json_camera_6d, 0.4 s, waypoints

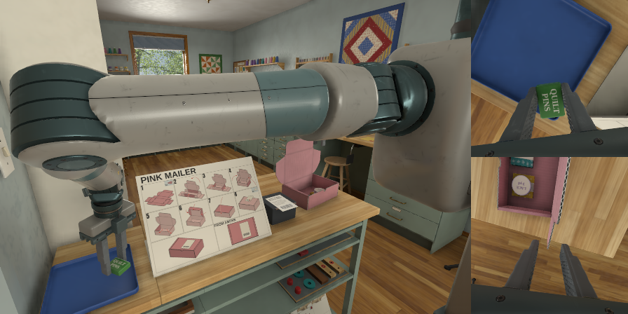R 433 -74 1236, 3 96 29, -59 -22 78, 36. L -332 292 654, -9 94 34, 40 -28 87, 39. Base. Camera 544, -1 -95 -30
{"right": {"position": [0.433, -0.074, 1.236], "rotation": [-0.810, 0.189, -0.555, -0.585, -0.217, 0.781], "gripper": 0.036}, "left": {"position": [-0.332, 0.292, 0.654], "rotation": [-0.912, -0.213, 0.351, 0.402, -0.281, 0.872], "gripper": 0.039}, "base": [0.000, 0.000, 0.000]}

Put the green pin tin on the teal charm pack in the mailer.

{"right": {"position": [0.433, -0.074, 1.236], "rotation": [-0.810, 0.188, -0.555, -0.585, -0.218, 0.781], "gripper": 0.036}, "left": {"position": [-0.276, 0.209, 0.640], "rotation": [-0.878, -0.236, 0.418, 0.472, -0.271, 0.839], "gripper": 0.037}, "base": [0.000, 0.000, 0.000]}
